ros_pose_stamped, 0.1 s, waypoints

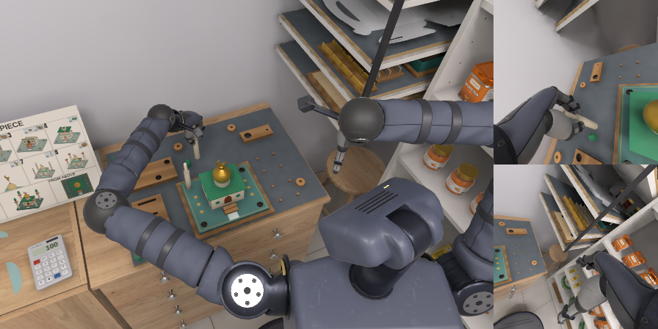R 331 0 444, 0 0 -100, 87 -50 0, 96, tips 15 -12 123, 21 106 124, 4 106 125, -13 107 122, -28 104 102. L 610 371 170, 4 -2 -100, -88 48 -5, 10, tips 15 -34 124, 24 -58 125, 6 -59 125, -10 -42 56, -22 -41 51. Base. Camera -198 250 1077, 61 -4 -79, -3 -100 2
right_pose: {position: {x: 0.3305, y: 0.0002, z: 0.4436}, orientation: {x: 0.865, y: 0.501, z: 0.001, w: 0.002}}
right_gripper: {position: 0.0960}
right_thumb: {thumb_x: 0.0149, thumb_y: -0.0120, thumb_z: 0.1231}
right_index: {index_x: 0.0211, index_y: 0.1057, index_z: 0.1242}
right_middle: {middle_x: 0.0040, middle_y: 0.1063, middle_z: 0.1253}
right_ring: {ring_x: -0.0125, ring_y: 0.1067, ring_z: 0.1216}
right_little: {little_x: -0.0282, little_y: 0.1044, little_z: 0.1022}
left_pose: {position: {x: 0.6101, y: 0.3711, z: 0.1695}, orientation: {x: -0.512, y: 0.859, z: -0.021, w: 0.012}}
left_gripper: {position: 0.0097}
left_thumb: {thumb_x: 0.0151, thumb_y: -0.0337, thumb_z: 0.1245}
left_index: {index_x: 0.0237, index_y: -0.0581, index_z: 0.1251}
left_middle: {middle_x: 0.0057, middle_y: -0.0587, middle_z: 0.1252}
left_ring: {ring_x: -0.0103, ring_y: -0.0419, ring_z: 0.0563}
left_little: {little_x: -0.0218, little_y: -0.0413, little_z: 0.0511}
base: {forward: 0.0000, left: 0.0000, turn_left: 0.000}

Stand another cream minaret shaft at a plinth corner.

right_pose: {position: {x: 0.3305, y: 0.0004, z: 0.4442}, orientation: {x: 0.868, y: 0.497, z: 0.000, w: 0.002}}
left_pose: {position: {x: 0.6002, y: 0.2746, z: 0.1588}, orientation: {x: -0.511, y: 0.859, z: -0.022, w: 0.013}}
left_gripper: {position: 0.0000}
left_thumb: {thumb_x: 0.0151, thumb_y: -0.0447, thumb_z: 0.1205}
left_index: {index_x: 0.0229, index_y: -0.0545, index_z: 0.1244}
left_middle: {middle_x: 0.0056, middle_y: -0.0531, middle_z: 0.1226}
left_ring: {ring_x: -0.0096, ring_y: -0.0413, ring_z: 0.0569}
left_little: {little_x: -0.0214, little_y: -0.0412, little_z: 0.0509}
